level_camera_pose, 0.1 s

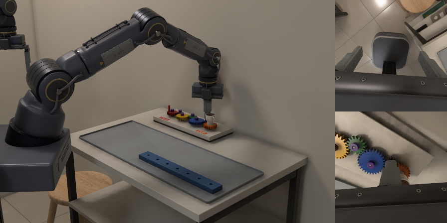R 143 551 1567, 0 100 1, 97 0 -23, 0. L -575 373 1601, 0 100 0, 100 0 3, 110. Base. Camera 615, 0 32 95, 100 1 0
R536638642500600501597500477000 L356593650500600500600500503110 B500500500

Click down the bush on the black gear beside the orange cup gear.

R535640642500600500597500477000 L357593650500600500600500503110
